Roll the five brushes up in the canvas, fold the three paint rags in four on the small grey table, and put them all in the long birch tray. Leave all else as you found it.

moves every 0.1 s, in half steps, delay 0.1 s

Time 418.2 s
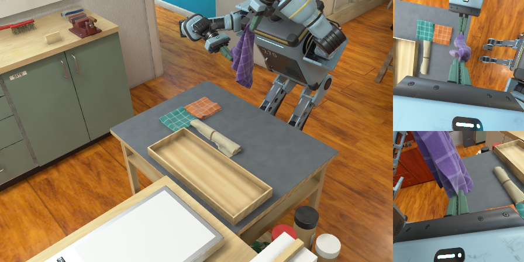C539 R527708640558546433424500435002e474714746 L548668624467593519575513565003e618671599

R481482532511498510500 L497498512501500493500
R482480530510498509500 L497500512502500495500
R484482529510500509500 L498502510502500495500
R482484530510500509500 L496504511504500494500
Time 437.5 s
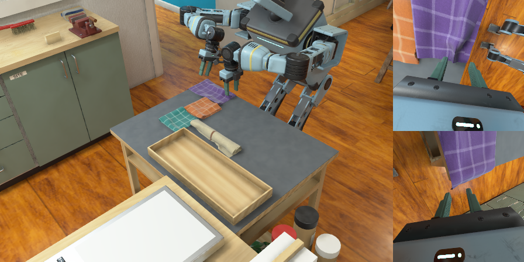C539 R493757691469591473432459440036e474709775 L527755642500600500575500566050e591700600

R496466515 L507458491e511472500
R494462516500500500504 L505462491
R495466513 L506468493
R496474511 L504476494
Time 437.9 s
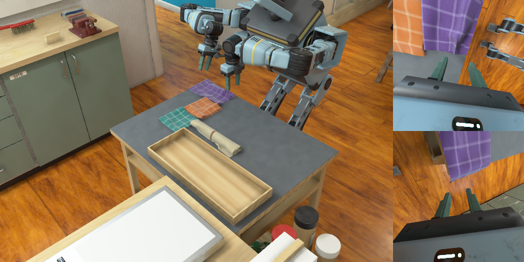C539 R492751694469591473432459440039e475707778 L528747640500600500575500566050e593696600

R498486505 L503486497
L500496500
hold
hold
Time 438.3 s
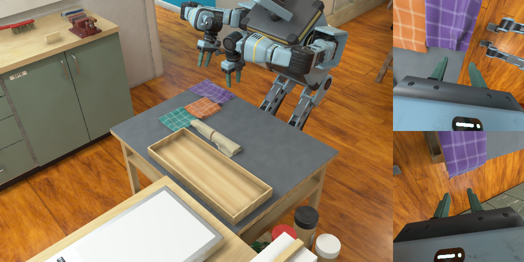C539 R492748695469591473432459440040e475706780 L529743640500600500575500566050e594694600

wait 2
R496500502499502494500 L498502501
R492502501499504487500 L498504501500500500496
R490504502499506483500 L496506502
R488506503498506481500 L496506502
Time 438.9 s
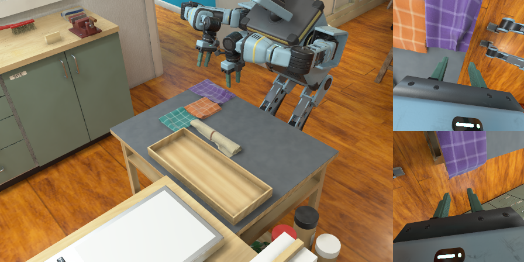C539 R491748696473592473429462441040e475706781 L529744640500600500575500566046e594694600

R488506503498508479500 L496506502
R486504504499510477500 L496506502500500500496
R485504505498510475500 L494506502
R483506505497510473500 L494508502
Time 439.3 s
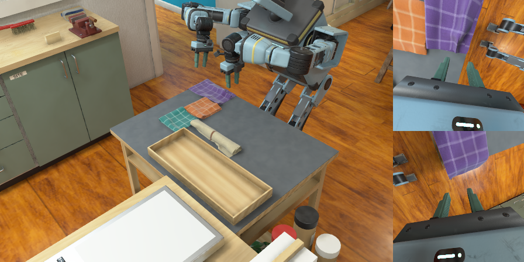C539 R488749696486595473420474446040e476709785 L528745640500600500575500566042e593695600

R482506504498510470500 L494508502
R482506504497510469503 L494508502500500500496
R484506503496510467500 L494508502
R484504503496512467500e504504514 L494510502
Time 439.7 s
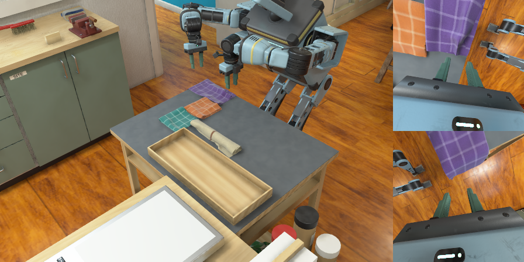C539 R484750697506596472413491452043e477711789 L527747641500600500575500566038e592696601

R482504504496512467500 L494510502
R482504504498512466500 L494510502500500500496
R484504503498512466500 L493510503
R485504500496512467500 L493512503
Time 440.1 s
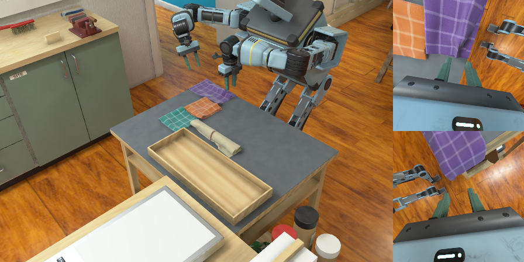C539 R481751698528591469409514460043e478713790 L525749641500600500575500566034e590697601

R487504499496512467500 L494510502
R488504498497510469500 L495510504500500500496
R490504498498510470500 L495510504
R490504498498510470503 L494510502
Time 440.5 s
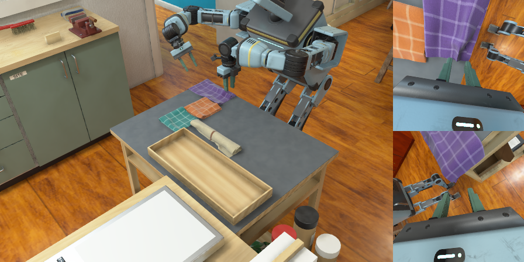C539 R478752698547581464413536467043e478716790 L524751642500600500575500566030e589699602

R496506495498510470500 L494510502
R499510494498510470500 L494510502501500502495
R500512491497512469500 L496508502
R500512491497512469500 L496508502500500500500
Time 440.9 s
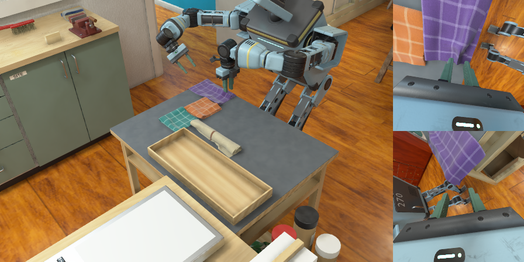C539 R477753697561568459421554473046e477719789 L523754642500600500575500566025e588700602

R502514490496512467500 L496510502
R502514490496512467500 L498510501
R500516491498512466500 L500508500
R500516491498512466500 L500506500
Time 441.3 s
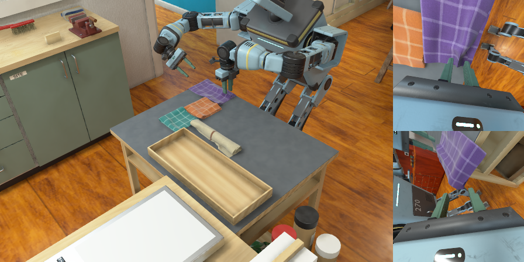C539 R477756695572550452435572478046e477724787 L522756643500600500575500566025e587701603

R502518488496512467500 L500508500
R502516488496512467500e506540493 L500508500
R500518491497512464500e508546492 L500508500
R499518492497512464500e510548493 L500508500
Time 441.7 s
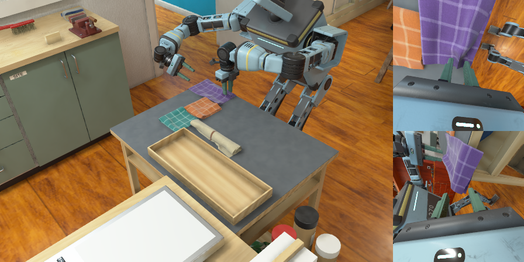C539 R477760692578527444456588482046e478734786 L522757643500600500575500566025e587701602

R500518489496512467500e510548493 L500510500
R500518489497512469500e511544495 L500508500
R499518492497510469500e513546494 L500508500
R499516492497510469503e517550495 L500508500
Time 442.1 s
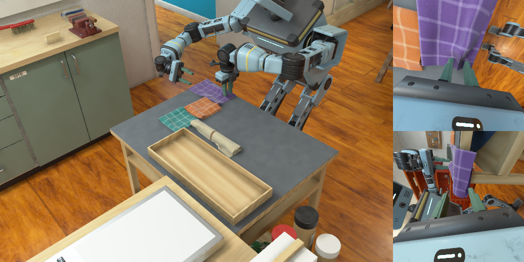C539 R477764690578509438476595483046e480741785 L522759643500600500575500566025e587702602

R498516490496510471500e522552495 L500508500
R499514492497510473500e521552493 L500508500
R499516492498508475500e524550496 L500508500
R498514494499508477500e524546496 L500506500
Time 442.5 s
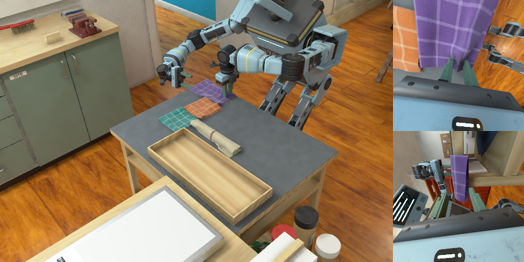C539 R477767688573491432496598482049e484752783 L522761643500600500575500566025e587703602

R498512494499508478500e524540496 L500504500
R498510494498508481500e520534496 L500504500
R499510494497506484500e517528495 L500506500500500500497
R498508496499504487500e514524496 L500504500500500500496
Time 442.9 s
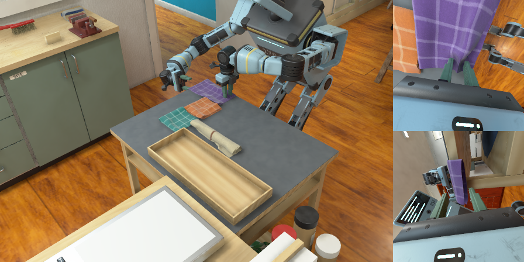C539 R476770687566479428511598481049e489761783 L522762643500600500575500566025e587704602

R499504498499502494500
hold
hold
hold
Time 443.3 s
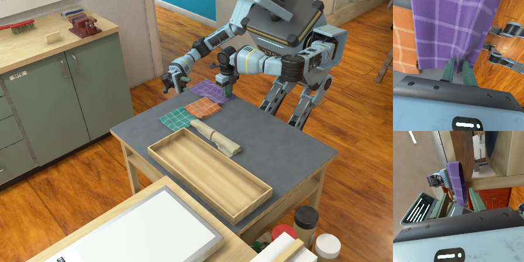C539 R476771687564474427517597480049e491764782 L522762643500600500575500566021e587704602

L500502500500500500503
hold
hold
L500502500500500500497
hold
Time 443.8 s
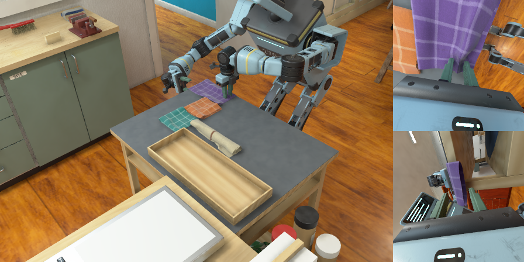C539 R476771687564474427516597480049e491764782 L522762643500600500575500566024e587704602

hold
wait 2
L500502500500500500506
L503502501500500500509
L503502503
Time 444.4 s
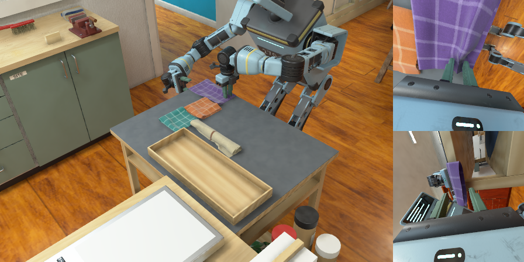C539 R476771687564474427516597480049e491764782 L522762643500600500575500566026e587704602

L503502503500500500504
L503502503
L504502505500500500503
L506502504
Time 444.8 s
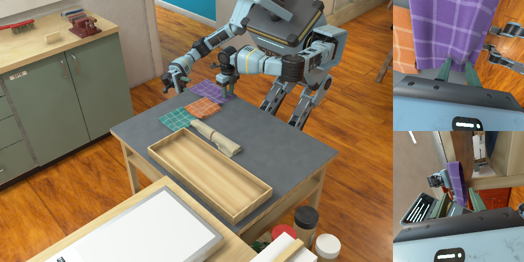C539 R476771687564474427516597480049e491764782 L523762643500600500575500566036e587704602

L505502502500500500504
L503502503
hold
hold
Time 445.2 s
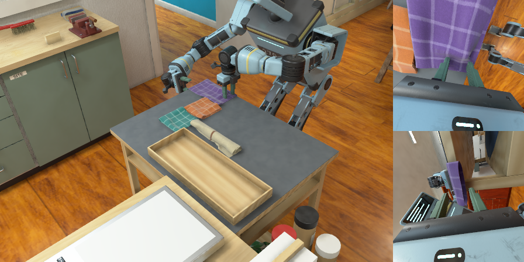C539 R476771687564474427516597480049e491764782 L524762644500600500575500566040e587704602

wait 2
R499500498
R504500494 L503494501
R509500490e507510497 L502484499
R513498485e511514495 L501476497
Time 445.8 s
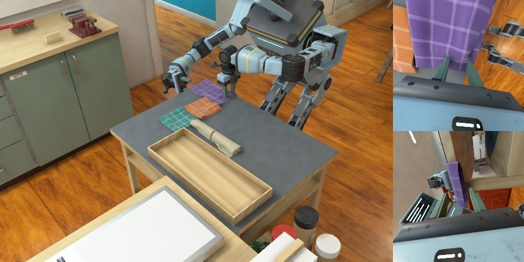C539 R477771686564474427516597480049e492765782 L524761644500600500575500566040e588703602

R516498482e510514493 L501470497
R516498482e509514492 L506466493
R516500482e509514492 L509464485
R515498480e509514492 L511458480
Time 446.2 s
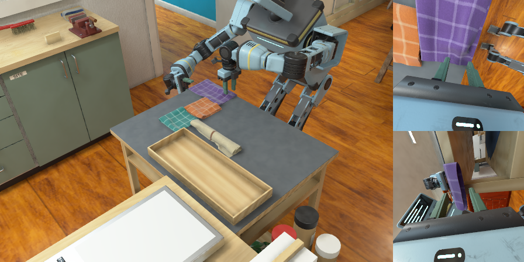C539 R480770682564474427516597480049e494768780 L525754642500600500575500566040e590700601

R515496480e508514492 L514456477
R516494482e508512494 L516458476
R516494482e509512492 L514460477
R513494484e509512492 L511466480
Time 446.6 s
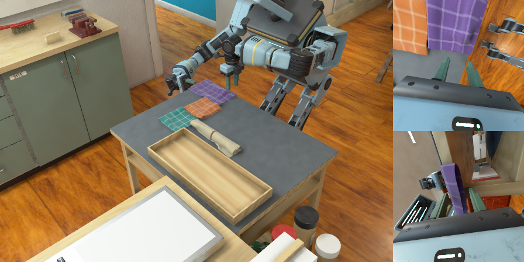C539 R483769678564474427516597480049e495770779 L528746638500600500575500566040e593696599

R511496486e508510492 L508474483
L505486491
R501500497
hold
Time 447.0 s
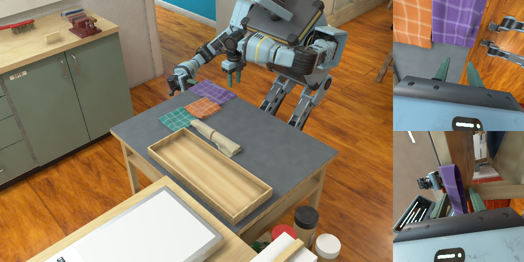C539 R485769676564475427516597480049e497772777 L530741635500600500575500566040e596694598

R500500500
hold
hold
R499498503 L507498491500494500500
R497496503503500501497e503504503 L513496479500488500500
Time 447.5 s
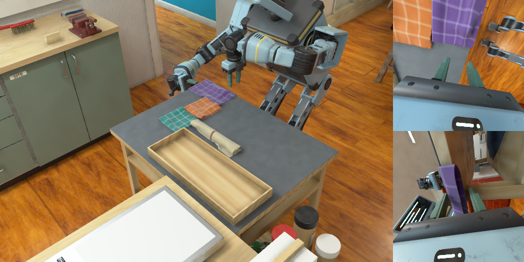C539 R485769676564474427516597480049e497772777 L530741635500600500575500566040e596694598

R495492504503500503500e505504502 L518494470500482500500
R494490507503500503500e503502503 L521494467500478500500
R492490508503500503500e500498504 L524492461500474500500
R494492507504500505494e500498504 L527490458500470500500
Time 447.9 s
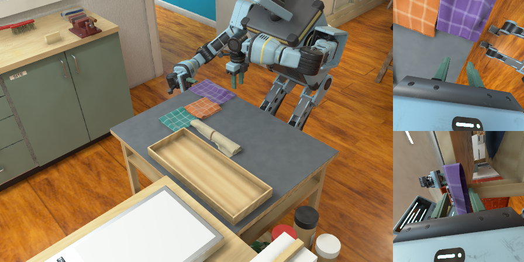C539 R484767677564477427515597483046e497773778 L534740629500600500565500576040e601693595

R494490507506500504500e500498504 L529488452500468500500
R496492506507500506496e499496507 L530488450499468498500
R496492506508500508500 L531488447499466498500
R494492507508500508496 L533488446500464500500
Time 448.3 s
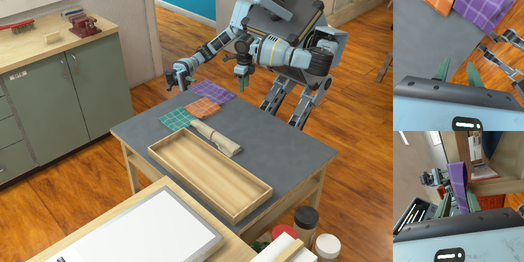C539 R483765679565483426511599487036e497772779 L541737618500600500544500590040e610693592

R495492504509500507500 L533488446500464500500
R497492503509500507496 L533488446500464500500e545494489
R497492503508500508500 L531488447500464500500e546492491
R499494503508500508497 L531488447500466500500
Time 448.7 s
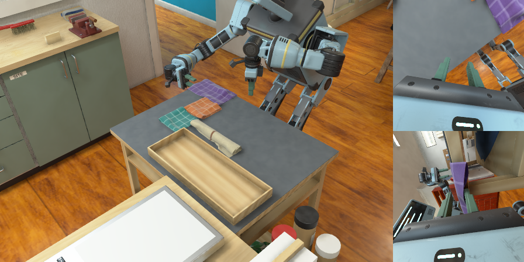C539 R482763680565493425504600494028e494768782 L549734605500600500515500599040e623692588

R498494501509500505500 L531490451499468498500
R498494501509500505496 L528492455499470498500
R498494501508500508500 L524492459500474500500
R499496503508500508497 L522492464500476500500
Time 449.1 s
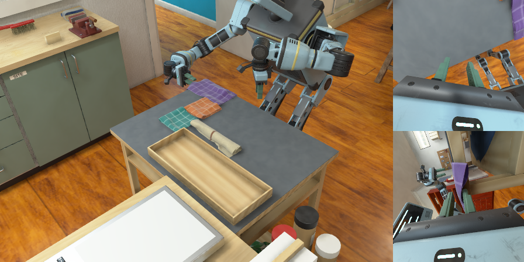C539 R482762680565501424499600501021e492765783 L555732596500600501493499600040e630692587

R501496502506500504500 L518492470500480500500
R500496500503500503500 L514494477500486500500
L507498486498492501500
R500500500501500502500
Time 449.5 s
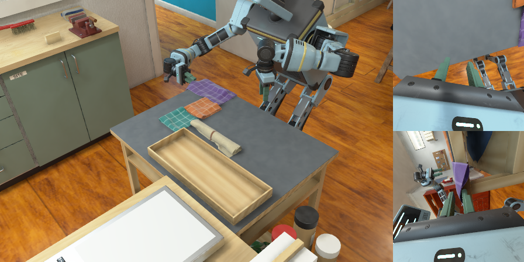C539 R482761680565505424497600504018e491764784 L559731591500600501481499598040e633693587

hold
hold
R500500500500500500497
R499502498503498501500
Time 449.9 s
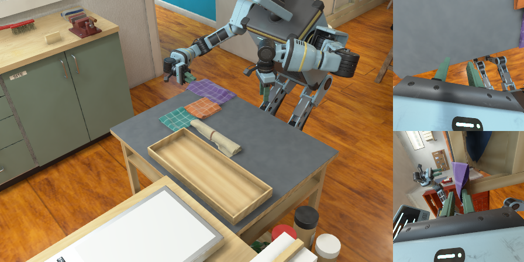C539 R482761680565505424496600504018e491763784 L559731590500600500481500598040e633693587

R501504497503498501497
R502504499501500502500
hold
R500500500
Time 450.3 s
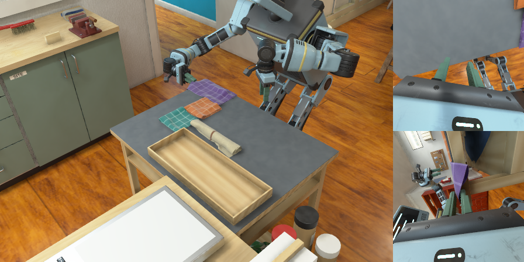C539 R482762680566507425495600505012e491763784 L558731590500600500481500598040e633693587

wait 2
R500500500500500500497
R500500500500500500507
R500500500500500500497
hold
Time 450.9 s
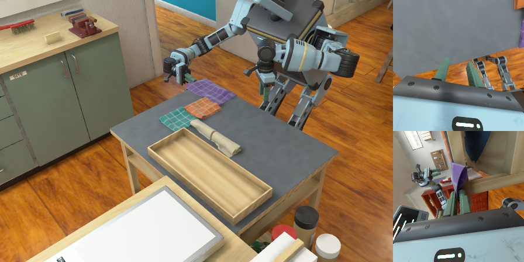C539 R482762680566507425495600505009e491763784 L559731591500600500481500598040e633693587

hold
hold
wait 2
R502492499507500506500
R505484496514500511500
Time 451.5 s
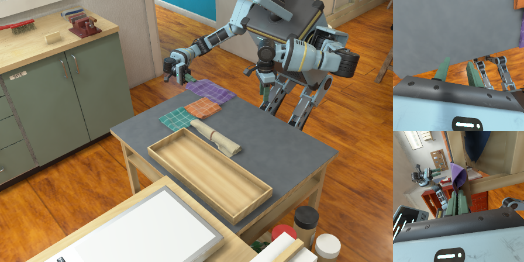C539 R482762680566507425495600505003e491763784 L559731591500600500481500598040e633693587

R506476493520500515500
R506472493524500520500
R507468495527500523500
R507466495530500524500
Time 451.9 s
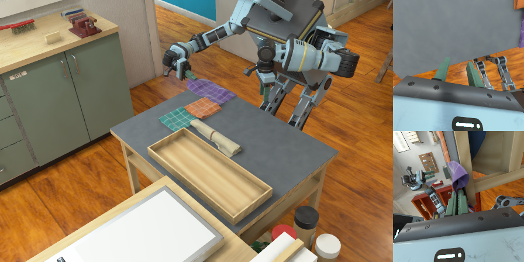C539 R483757679564525427484597518003e487756785 L559731591500600500481500598040e633693587

R506468493528500525500
R508470492528500525500
R509474490527500523500
R510476487524500520500
